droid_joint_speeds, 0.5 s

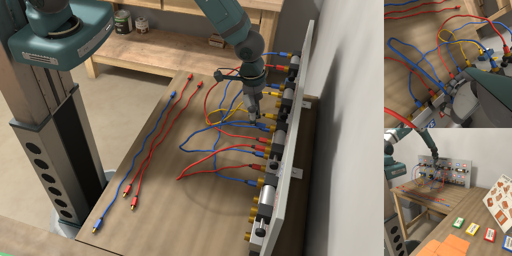R joints 1 52 87 27 -101, 660 -47 204, 30 -60 -75, 1 78 -62, 0, tips 17 37 107, 20 54 108, 7 46 62. Torso joints 862. Base. Camera 694 -741 874, -21 67 -71, 95 30 0

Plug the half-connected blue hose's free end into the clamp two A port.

[0.00, 0.02, -0.05, 0.03, 0.00, 1.00, 0.003, 0.012, -0.009, 0.004, -0.010, -0.009, 0.000, 0.000, 0.000, 0.000, 0.000, 0.000, 0.000]
